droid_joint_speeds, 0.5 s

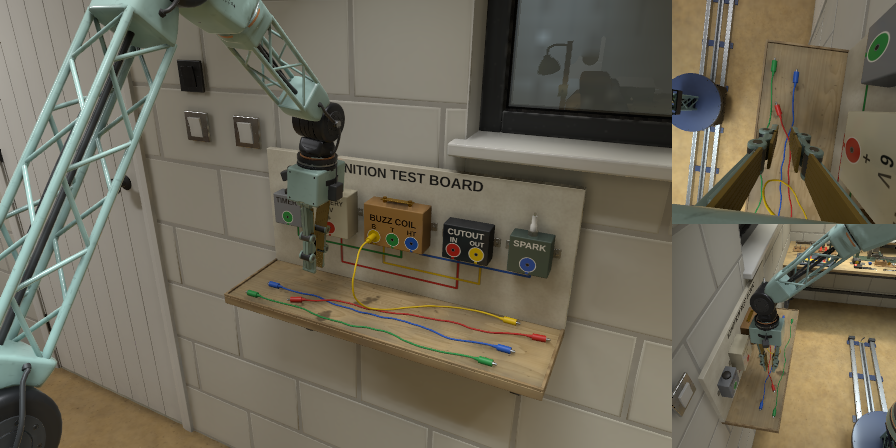R joints 2 33 101 7 47 -96, 784 2 118, -2 8 -100, 100 -1 -2, 24. Torso joints 83. Camera -186 -646 706, 79 47 -39, 50 -86 -3

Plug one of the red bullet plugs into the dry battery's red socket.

[-0.09, 0.11, 0.08, -0.04, -0.12, -0.65, 0.87, 0.000]
